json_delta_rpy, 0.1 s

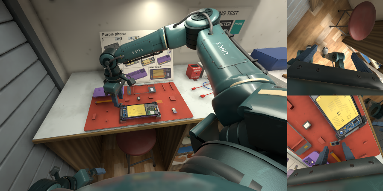R 488 -192 903, -1 0 -100, -63 78 1, 44. L 325 54 689, 10 -38 -92, 4 -92 38, 110. Base. Head -37 42. Camera 97 -50 1290, 60 -45 -67, -60 -80 0

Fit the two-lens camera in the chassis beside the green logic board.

{"right": {"position": {"x": -0.1, "y": 0.1, "z": -2.5}, "rotation": {"roll": 0.2, "pitch": -0.2, "yaw": 0.0}}}
